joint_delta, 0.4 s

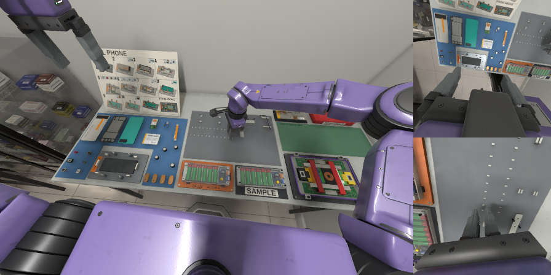R joints 113 22 59 97 88 79 -67, 487 -58 861, 0 0 -100, 94 35 0, 15. L joints 170 55 41 94 6 -143 84, 406 346 1199, 0 0 -100, 0 -100 0, 94. Torso joints 681. Base. Head 7 58. Camera 119 9 1382, 53 7 -85, 12 -99 0

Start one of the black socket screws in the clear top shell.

R443461483256533545182500 L500500500500501500500500 B500500500
